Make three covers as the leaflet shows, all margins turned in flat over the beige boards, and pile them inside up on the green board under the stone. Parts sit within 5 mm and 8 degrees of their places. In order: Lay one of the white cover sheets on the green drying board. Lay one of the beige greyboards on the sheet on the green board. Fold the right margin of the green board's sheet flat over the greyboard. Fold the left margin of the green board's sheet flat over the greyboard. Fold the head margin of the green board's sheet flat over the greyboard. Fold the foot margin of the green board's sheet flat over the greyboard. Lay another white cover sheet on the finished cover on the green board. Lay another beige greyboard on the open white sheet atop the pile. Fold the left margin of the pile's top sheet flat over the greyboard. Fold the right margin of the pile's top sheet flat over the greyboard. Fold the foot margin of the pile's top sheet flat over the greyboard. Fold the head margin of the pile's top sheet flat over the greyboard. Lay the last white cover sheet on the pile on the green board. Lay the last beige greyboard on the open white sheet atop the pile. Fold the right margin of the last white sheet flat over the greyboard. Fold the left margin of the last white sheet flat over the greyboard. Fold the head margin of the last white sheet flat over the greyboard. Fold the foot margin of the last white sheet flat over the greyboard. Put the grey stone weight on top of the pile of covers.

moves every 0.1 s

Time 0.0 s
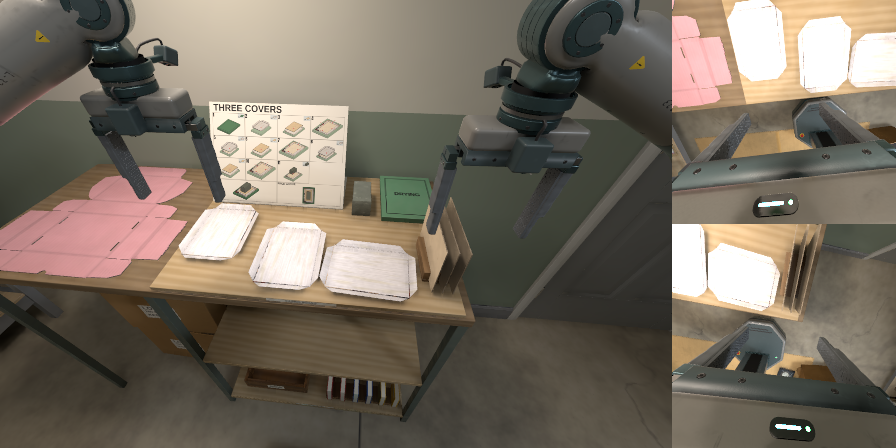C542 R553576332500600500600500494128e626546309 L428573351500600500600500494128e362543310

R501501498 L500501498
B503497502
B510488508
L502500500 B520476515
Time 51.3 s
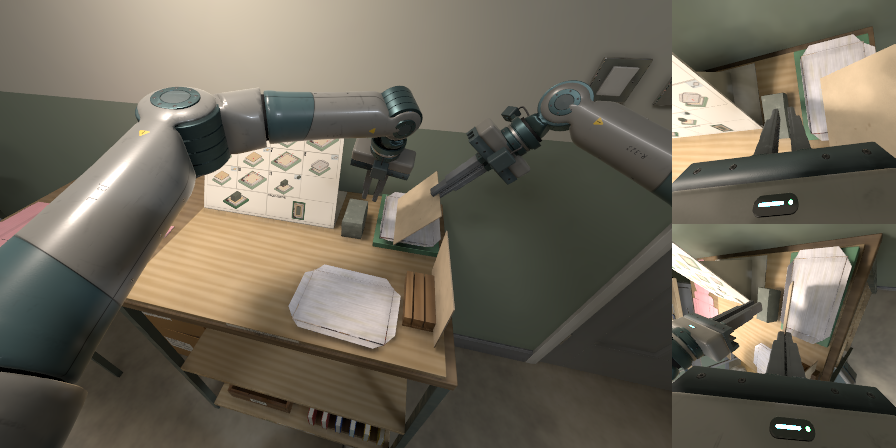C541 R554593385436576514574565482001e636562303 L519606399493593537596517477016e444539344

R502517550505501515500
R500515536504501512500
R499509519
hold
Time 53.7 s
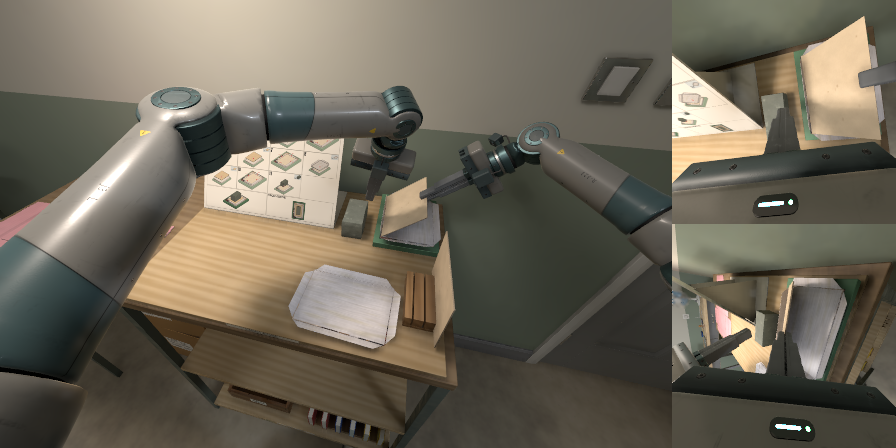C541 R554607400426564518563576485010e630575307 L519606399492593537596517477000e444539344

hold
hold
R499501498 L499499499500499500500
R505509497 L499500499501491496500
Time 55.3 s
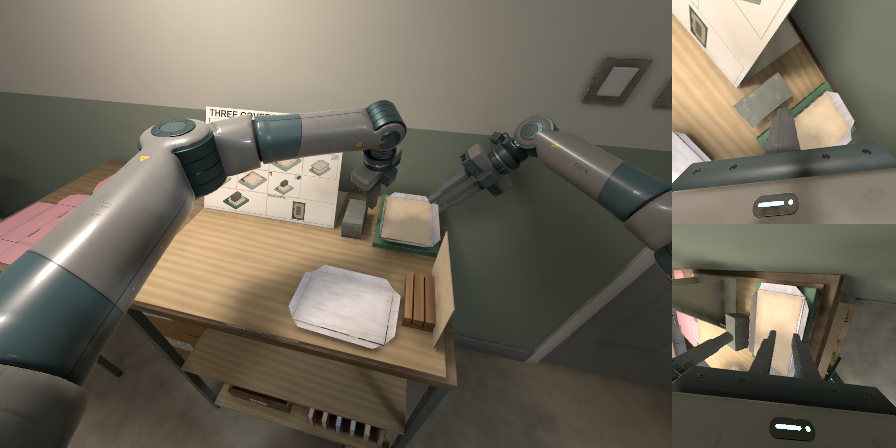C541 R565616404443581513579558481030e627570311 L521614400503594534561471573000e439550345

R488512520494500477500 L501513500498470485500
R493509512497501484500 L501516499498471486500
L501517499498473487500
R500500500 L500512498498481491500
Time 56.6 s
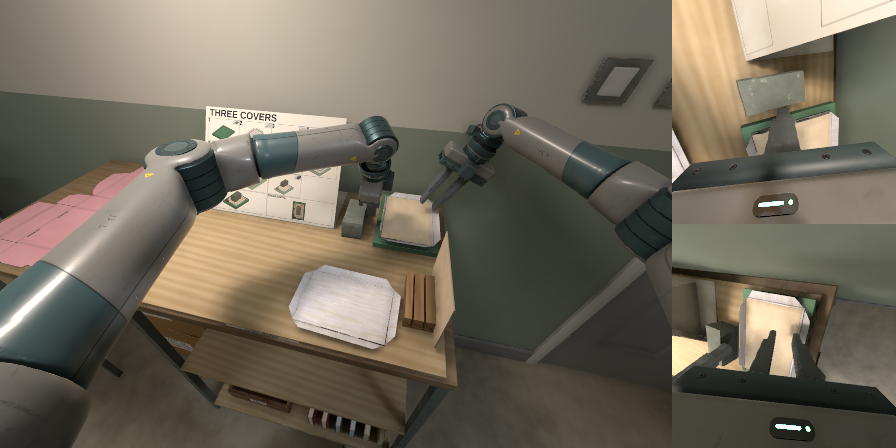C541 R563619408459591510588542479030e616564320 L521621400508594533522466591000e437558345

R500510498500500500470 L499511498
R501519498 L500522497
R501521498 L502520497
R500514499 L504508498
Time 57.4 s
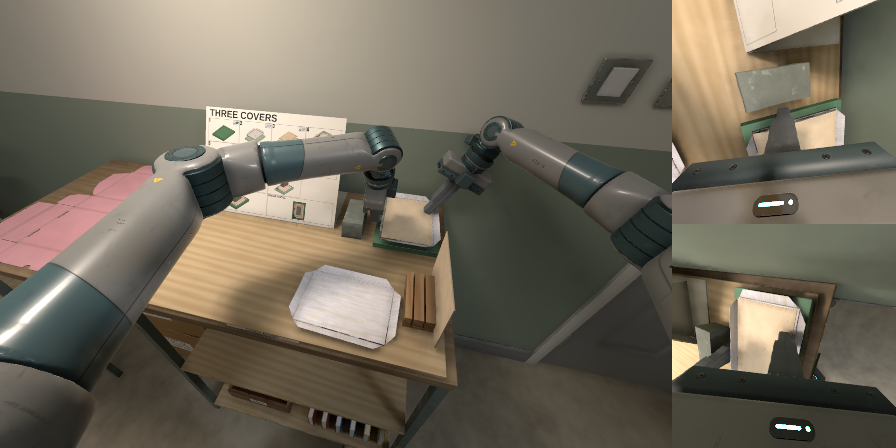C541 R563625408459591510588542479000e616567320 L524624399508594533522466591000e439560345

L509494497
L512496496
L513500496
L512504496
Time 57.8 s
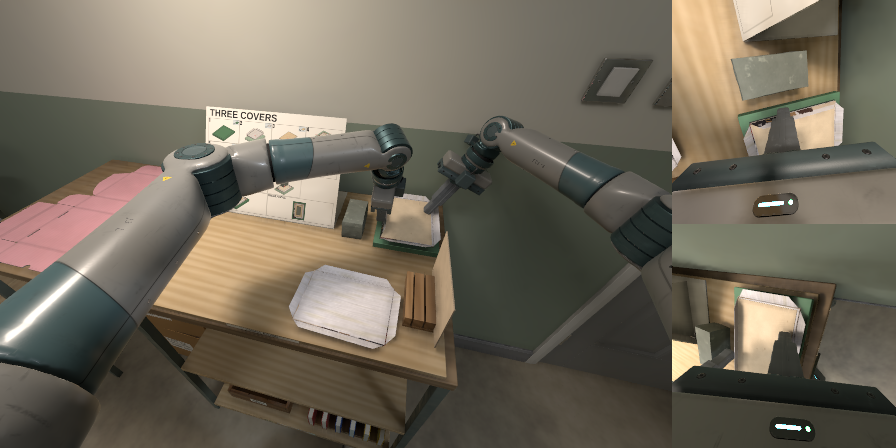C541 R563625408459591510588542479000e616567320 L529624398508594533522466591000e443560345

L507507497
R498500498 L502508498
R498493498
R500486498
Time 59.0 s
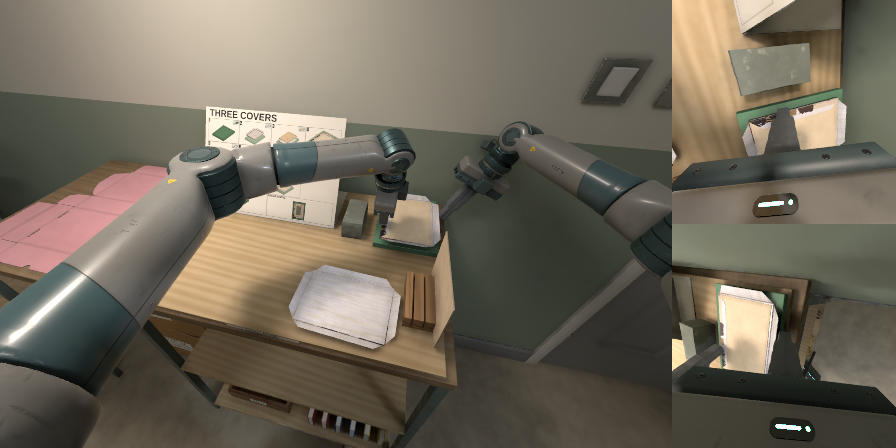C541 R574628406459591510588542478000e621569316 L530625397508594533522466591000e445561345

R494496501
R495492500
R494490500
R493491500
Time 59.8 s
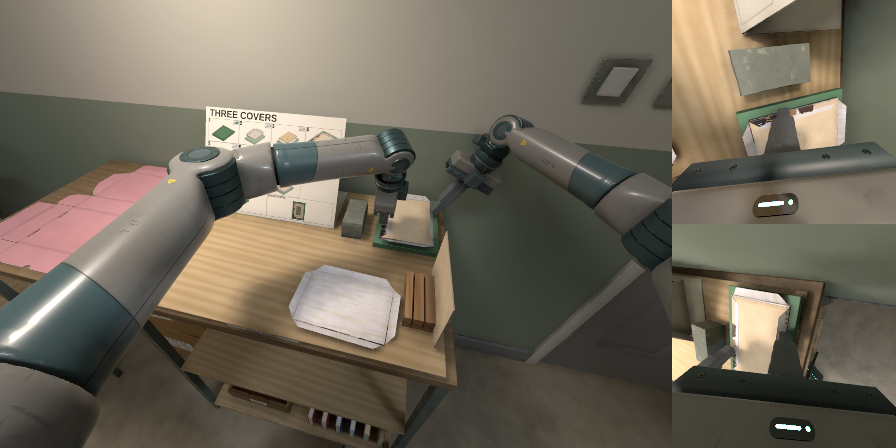C541 R567624407459591510588542478000e618567318 L530625397508594533522466591000e444561345

R480501504
R490504502
R497504500
hold
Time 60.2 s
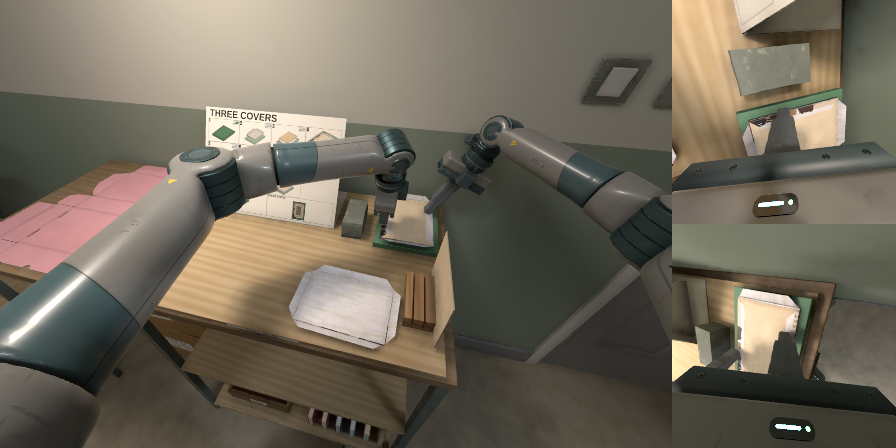C541 R563625408459591510588542479000e616568320 L530625398508594533522466591000e445561345

hold
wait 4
L499492499
L500481497499501499500
L504470487497502496500
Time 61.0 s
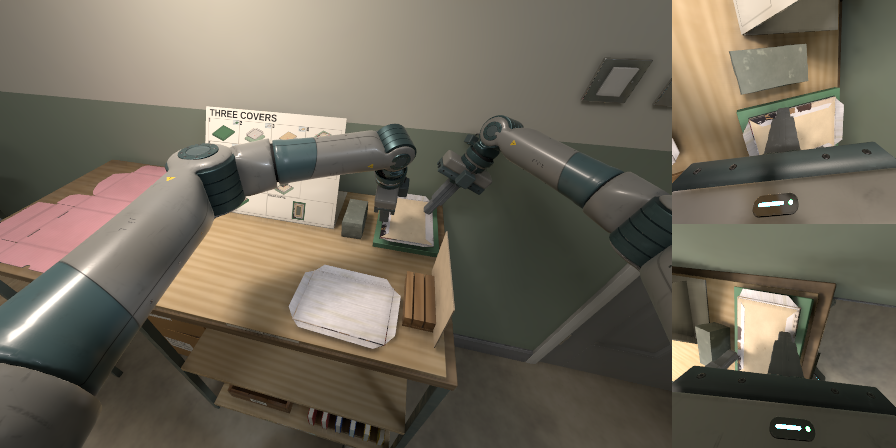C541 R563625408459591510588542478000e616568320 L530622397509594533522466591000e444560345

L508466475495503493500
L513473460492503489500
L517483449491504487500
L521496443490505486500
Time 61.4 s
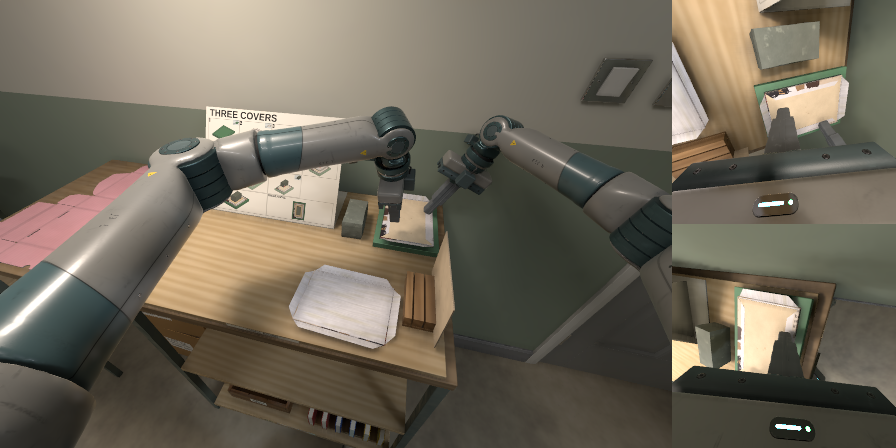C541 R563625408459591510588542479000e616568320 L535613383522594524522471593000e439557346

L521508444489505486500
L518520456490504488500
L514529472492503490500
L508533488495502494500
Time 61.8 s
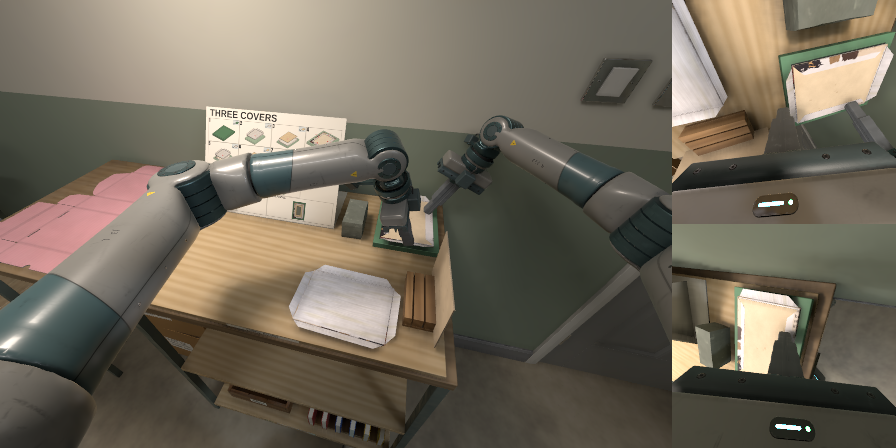C541 R563625408459591510588542479000e616568320 L542621369536592513523478595000e435567345

L504531499
L502519504
L501506504
L501495504
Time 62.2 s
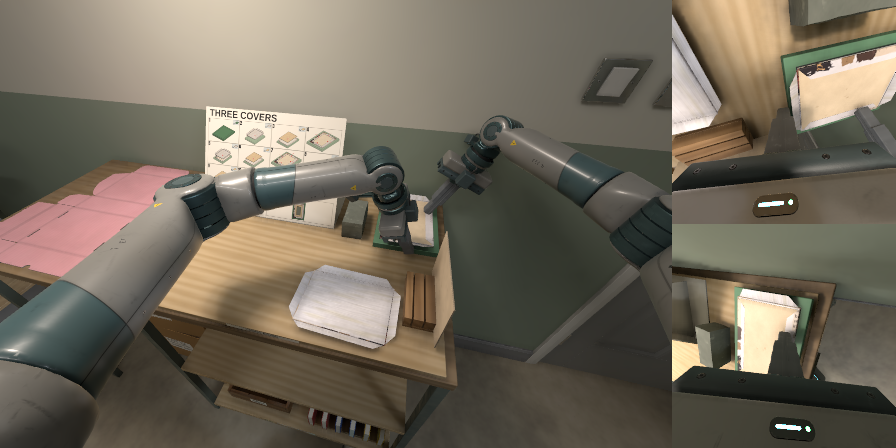C541 R563625408459591510588542479000e616568320 L543627370537592511523479595000e435573344

L500491504
L500491505
L501492507
L502494510
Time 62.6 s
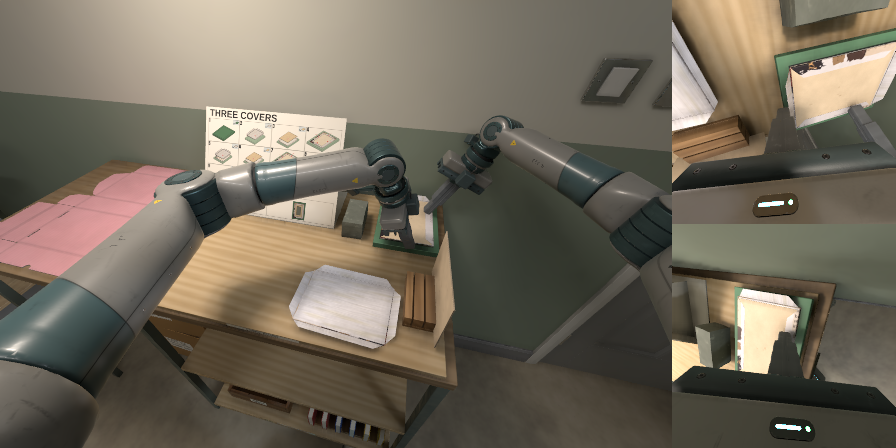C541 R563625408459591510588542479000e616568320 L544624373537592511523479595000e436571345

L503496514
L504499520
L505501524
L504504519
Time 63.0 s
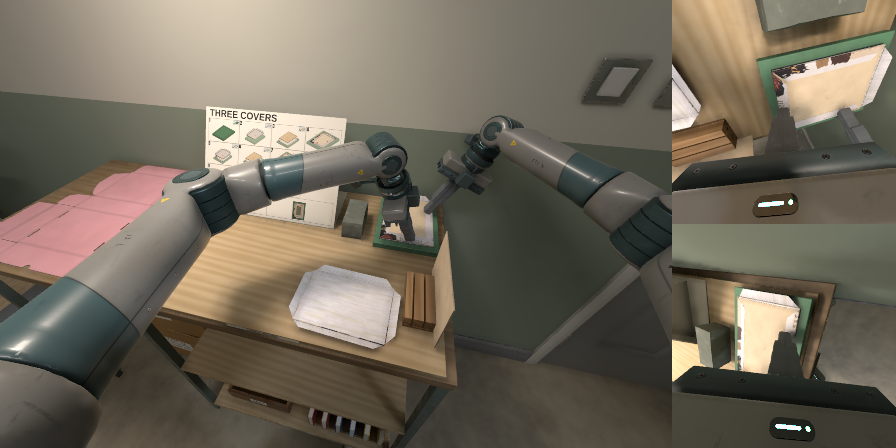C541 R563625408459591510588542479000e616568320 L545624380537592511523479595000e439570345

R499500499 L502505509
R499489499501500500500 L499504502
R498477502502500499500e497486504
R492467514508500496500
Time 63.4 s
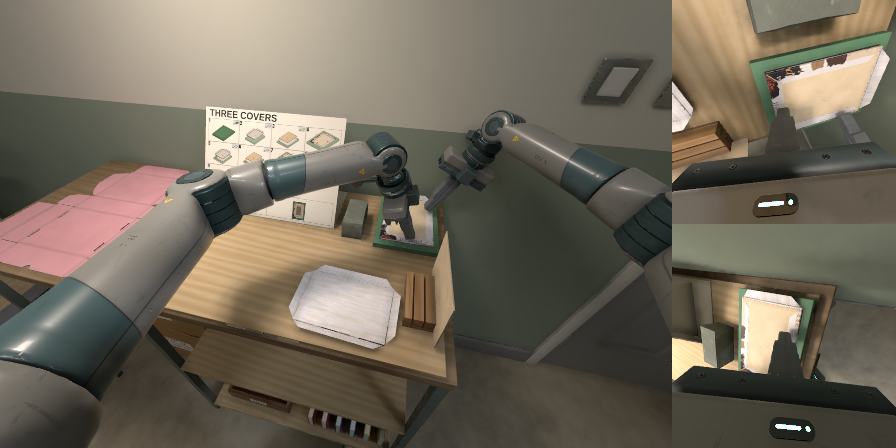C541 R563621409459591512588542479000e616566320 L546625381538592511523479595000e441571345

R486467529513500494500
R479478543517501491500
R476492551519501490500
R480509549517501490500 L499503499500500500500
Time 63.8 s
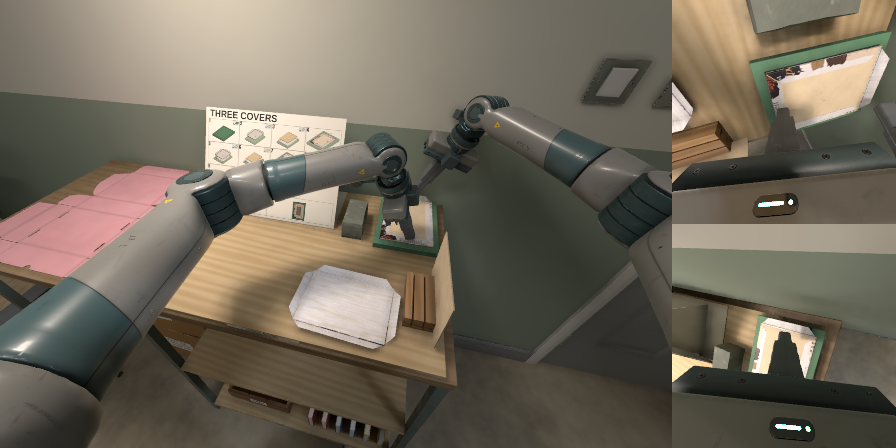C541 R556615424469590530592536486000e610560324 L546625381538592511523479595000e441571345

R487523540514501492500
R495529527509501495500
R499528515 L499502499
R500518505
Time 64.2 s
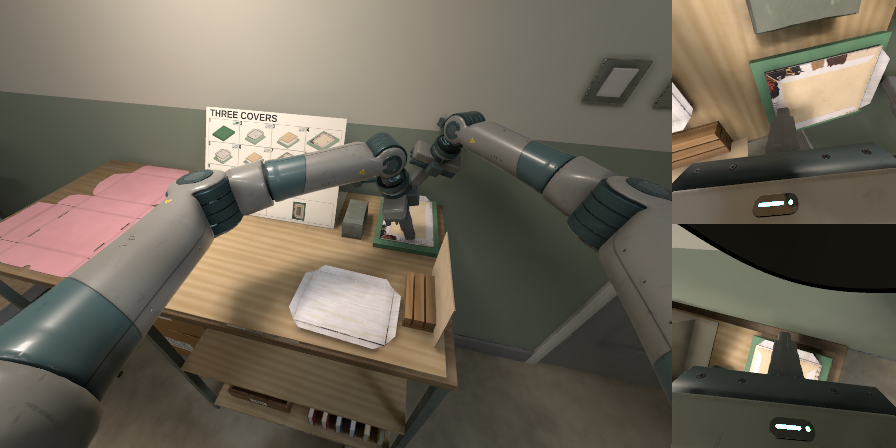C541 R554624434474589538594532489000e602564328 L546625381538592511523479595000e441571344

R499508498
R498497494
R498493492501500500500
R498491491
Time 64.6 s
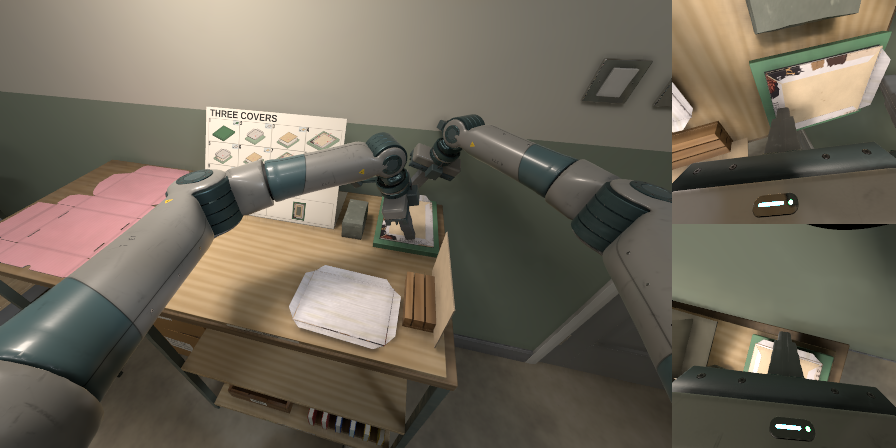C541 R554624432474588539594532489000e604565327 L546625381538592511523479595000e441571344

R498492490
R496494488
R496497485
R495502484
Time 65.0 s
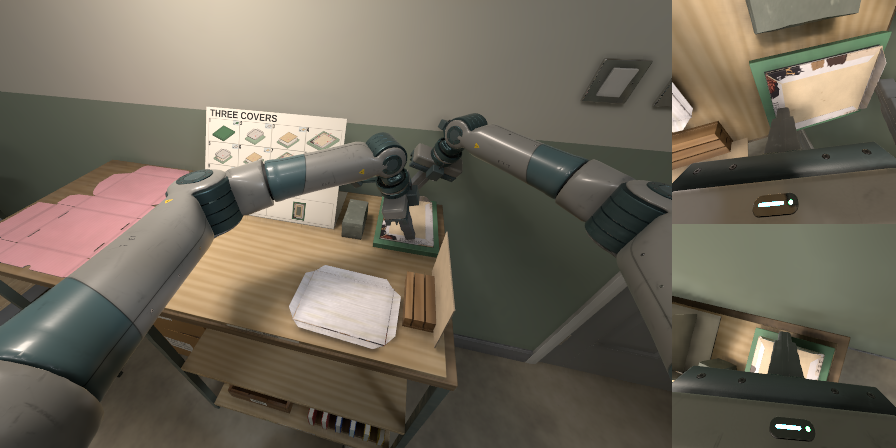C541 R553622428474588540594532489000e608564325 L546625381538592511523479595000e441571344

R496505486
R497507491
R498506496 L498501499
R498497499 L498495499
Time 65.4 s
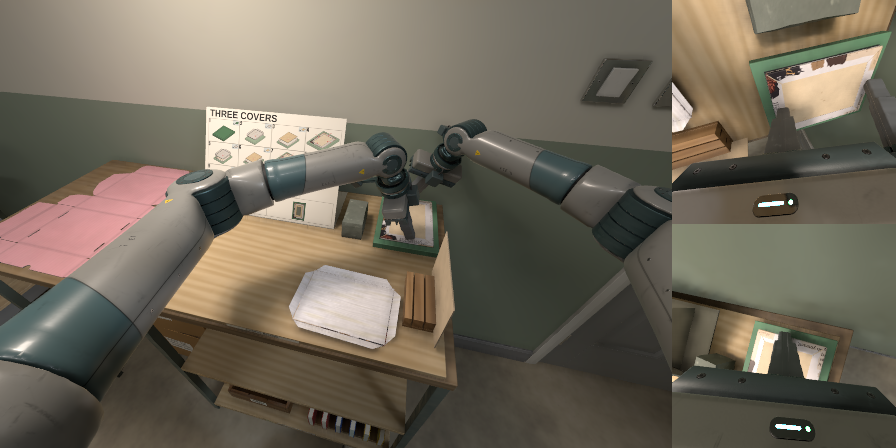C541 R552625425474588539594532489000e610566323 L546625381538592511523479595000e441571345

R499486499 L498486499
R499473499 L499473498
R499466498 L499466498
R499472498 L499472498
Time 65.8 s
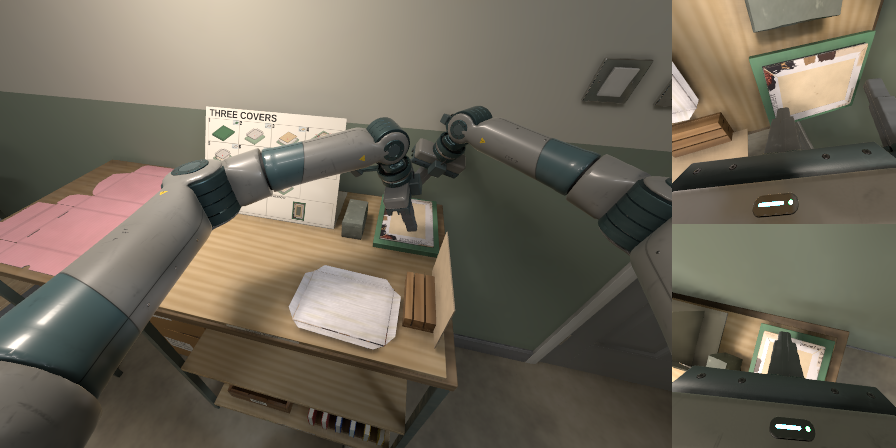C541 R552616425474588539594532489000e610562323 L546617381538592511523479595000e441566345

hold
hold
hold
hold
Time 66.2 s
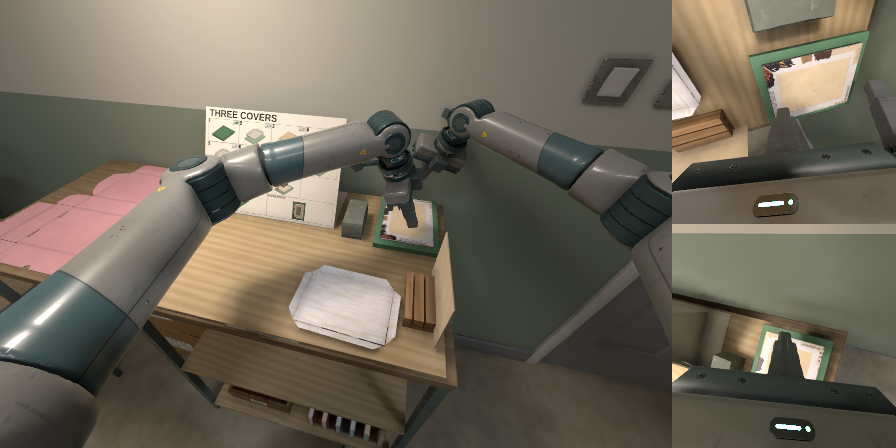C541 R552614425474588539594532489000e610560323 L546615381538592511523479595000e441565345

hold
hold
hold
R499499499500500500514 L488495493498501501530
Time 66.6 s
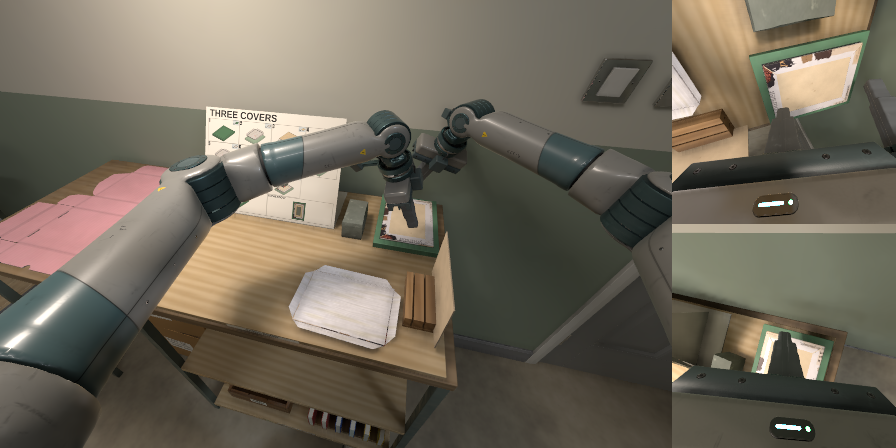C541 R552614425474588539594532489001e610560324 L545615381538592511523479595000e441564345

R499498497499500499513 L475490486496501501500
R498493485497501498500 L461485480495501502500
R496486470495501496500 L452483476495502502500
R495480455493501496500 L448482473495502503500
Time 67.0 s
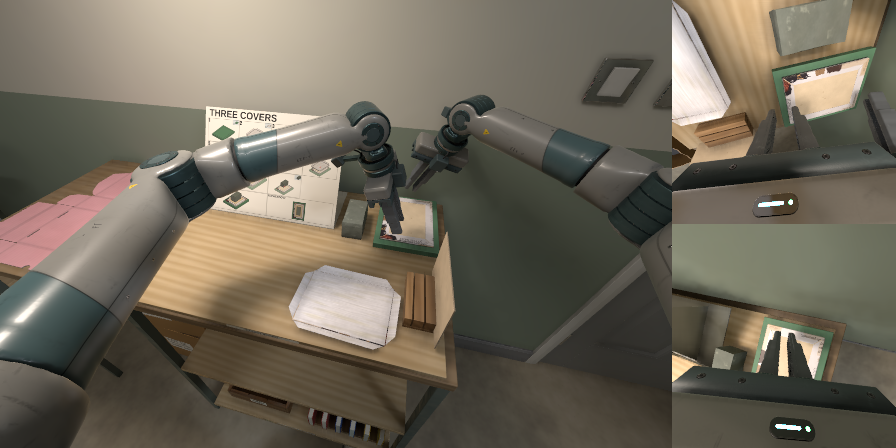C541 R551612419477590536595529487013e612559323 L532610374536593505525485596030e431563345

R495476446492501495500 L446482471494502503500
R495474441492501496500 L446483470494502503500
R495473439492501495500 L446486470494502503500
R494474438492500496500e514479489 L446494468493502503500
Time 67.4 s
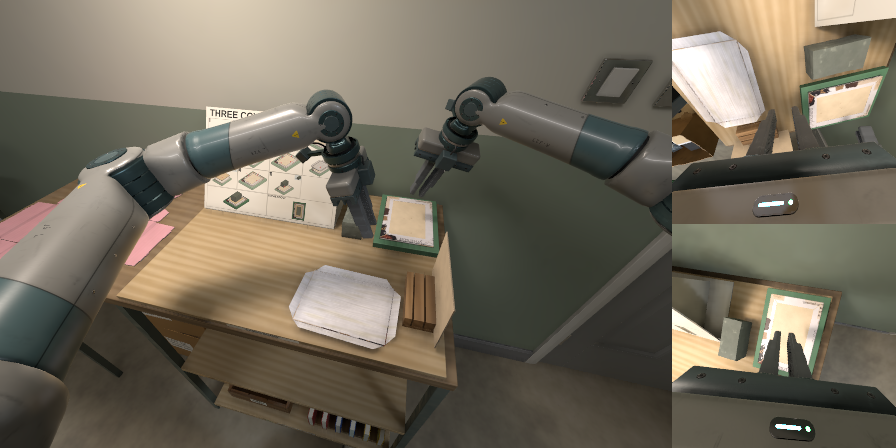C541 R550603399482594529596523484013e619552318 L514605364533594499528491596030e414561343

R493474438492500496500e510478491 L449503468493502503500
R494474438492501496500e509479491 L463516472494502503500
R494474438492501496500e507480492 L479525479495502503500
R494474437492501496500 L492522487
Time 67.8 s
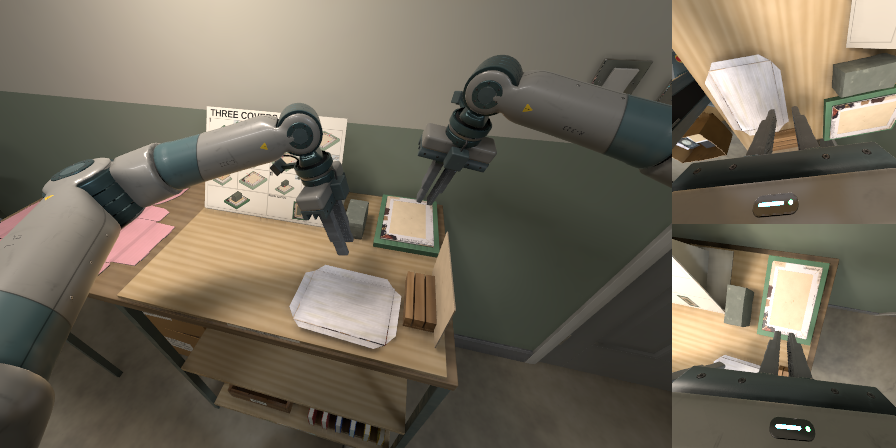C541 R548594378487597521597517481013e624544314 L502610355530595492530499595030e402564339

R495475437491501496500 L498512494498501501500
R494477436491501495500
R494477436491501495500
R494479435491500495500e500480495
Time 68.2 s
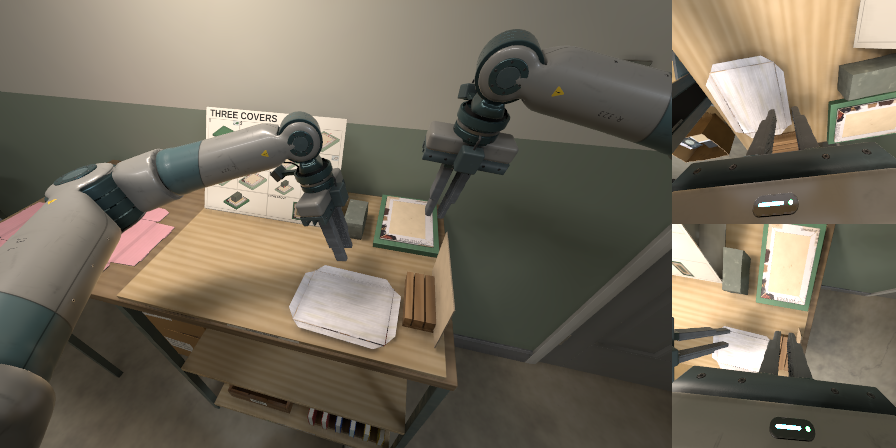C541 R546586356493599512597509479013e625538312 L502612355530595491530500595030e402565339

R494482436491501495500
R495492442491501495500
R496500451491501495500
R498504469493501496500
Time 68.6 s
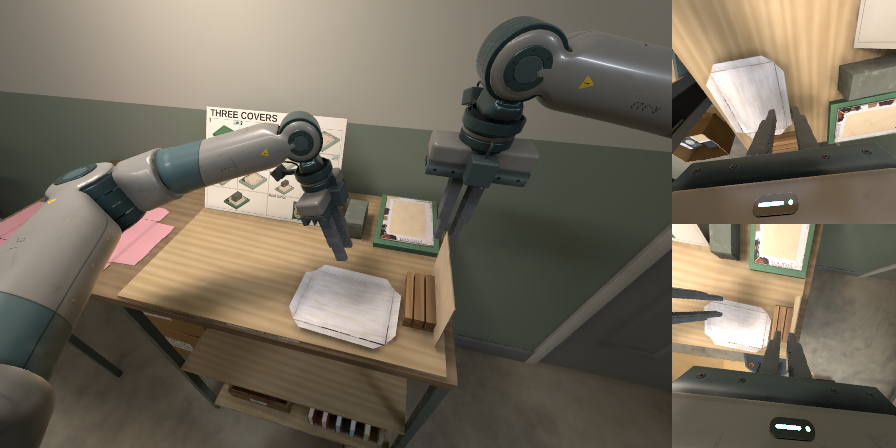C541 R545584337499600503597501477013e625532311 L502612355529595491530500595030e402565339

hold
R499500494
hold
R499499498
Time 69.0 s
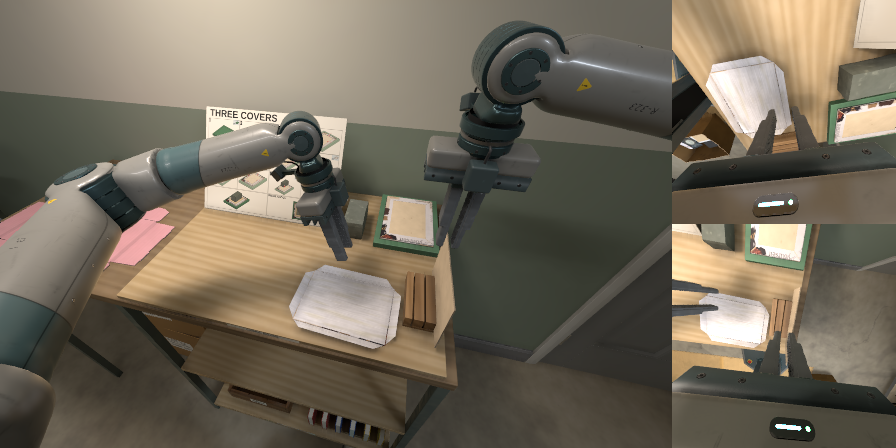C541 R545584335501600500597500476013e624532311 L502612355529595491530500595030e402565339

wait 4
L500499499
hold
hold
L504511498
L507522496500499500500e506510501
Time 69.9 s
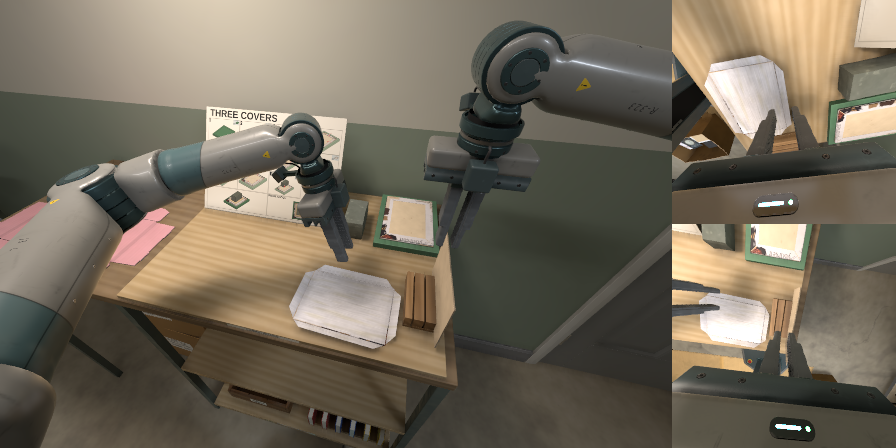C541 R545584335501600500597500476013e624532311 L503614355529595491530500595030e402566339

L510531495
L510531495
L509529496500499500500
L508525496
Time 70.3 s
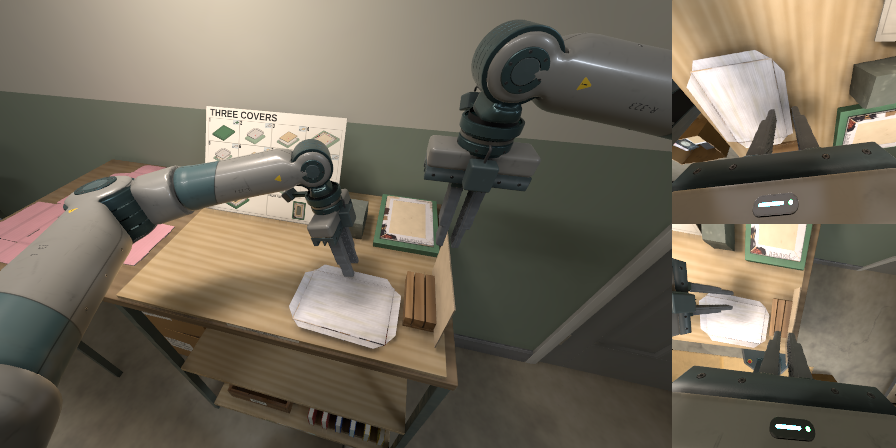C541 R545584335501600500597500476013e624532311 L506625353529595491529500596030e404571339

L506521497
L505518497
L503511498
hold
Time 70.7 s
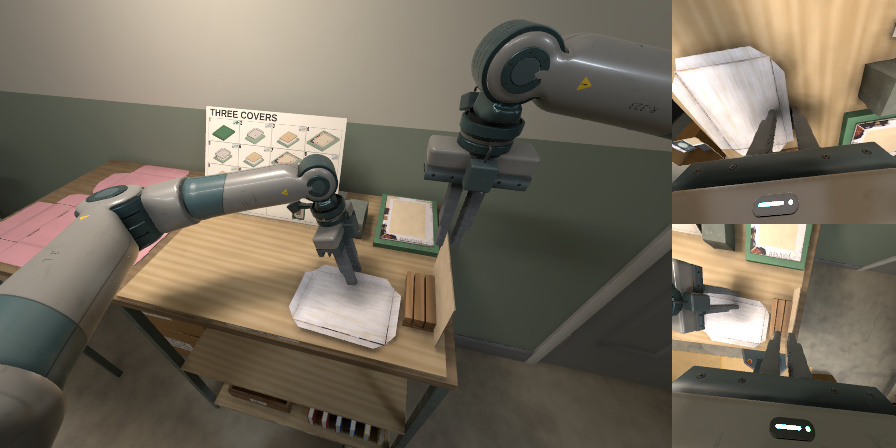C541 R544584335501600500597500476013e624532311 L508631353529595491529500596030e406575339

hold
hold
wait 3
L500499499500500500470
hold
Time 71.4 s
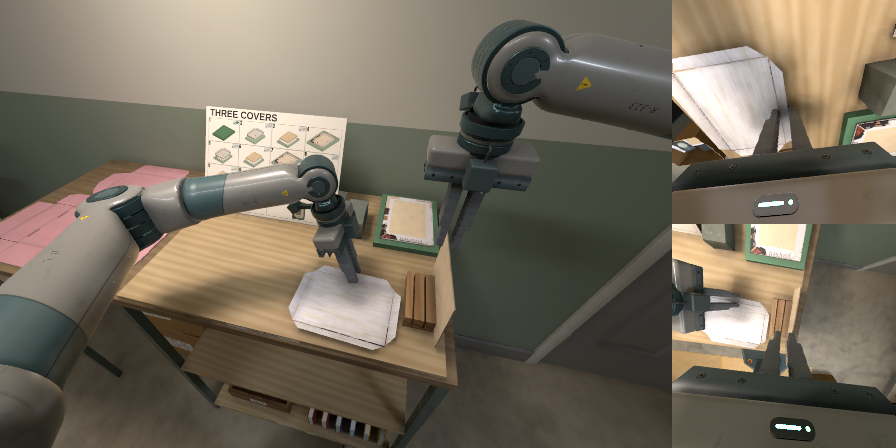C541 R545584335501600500597500476013e624532311 L508630353530595491529500596009e406575339

hold
hold
L498500501
L494486502
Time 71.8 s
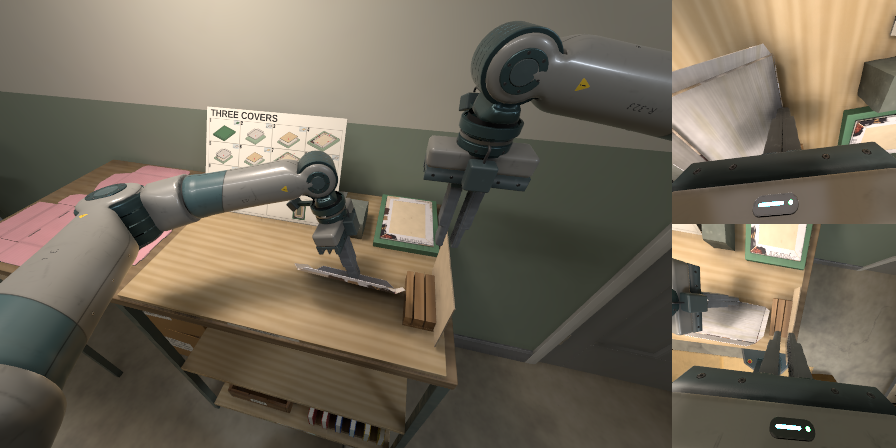C541 R545584335501600500597500476013e624532312 L508629353529595490529501596000e406574340

L491467501
L489447497
L490438492
L492435488
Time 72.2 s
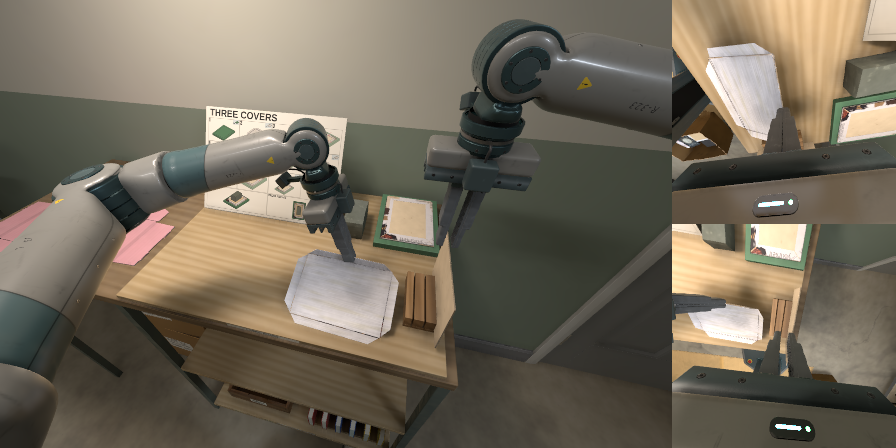C541 R545584335501600500597500476013e624532311 L504611352530595491529500596000e404566340

L493435485500500500500
L493436481
L494438484499496500500
L496441492498489500500
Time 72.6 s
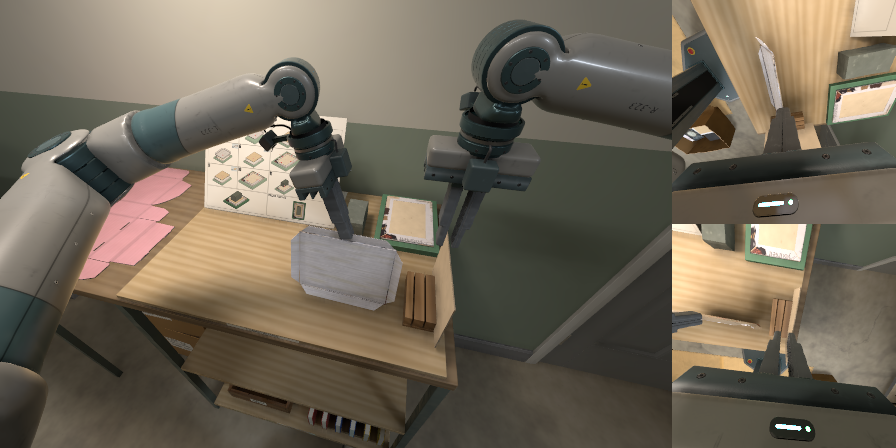C541 R545584335501600500597500476013e624532311 L502589346530595492526500597000e402553340

L499449505497482500500e502464498
L504458518497479499500
L508469528497478499500
L513476534497478499500
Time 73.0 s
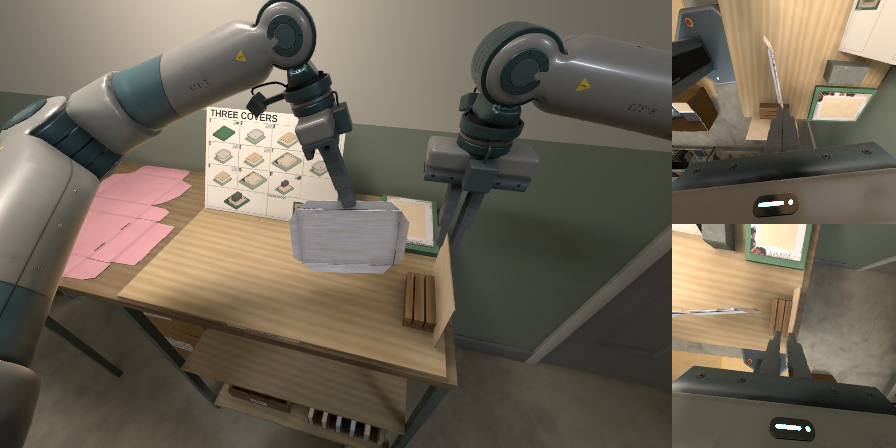C541 R545584335501600500597499476013e624532311 L504575353532595496501504600000e404542339

L516482536497478499500
L519487537497477498500
L522491538497477498500
L525495538497477498500
